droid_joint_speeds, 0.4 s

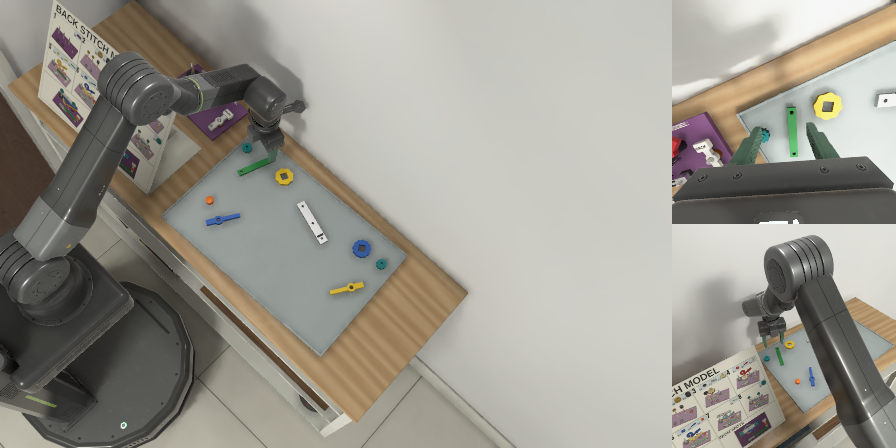R joints 0 58 66 1 56 17, 671 -59 919, 0 1 -100, -30 -96 -1, 63. Torso joints 539. Base. Camera 96 -619 2376, 35 18 -92, 67 -73 11

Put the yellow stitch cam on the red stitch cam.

[0.27, 0.08, -0.05, -0.01, -0.03, 0.02, 0.43, 0.000, 0.000, 0.000, 0.000]
